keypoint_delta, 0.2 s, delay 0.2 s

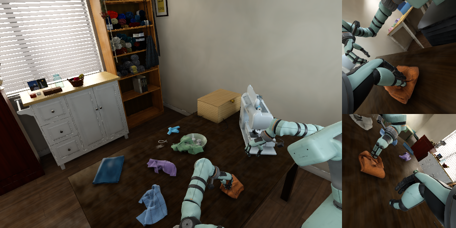R 391 714 801, 1 100 0, -98 0 22, 25, tips 13 21 104, 18 59 105, 4 58 105. L 223 803 674, 16 99 3, -97 17 -18, 0, tips 13 -34 106, 20 -44 106, 3 -45 106. Base. Camera 845, -4 47 88, 100 8 0

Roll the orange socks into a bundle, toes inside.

R500500500496500501505500499t500500500i500500500m500500500 L525476506475500496476504496t501478493i497513495m501507496 B500500500
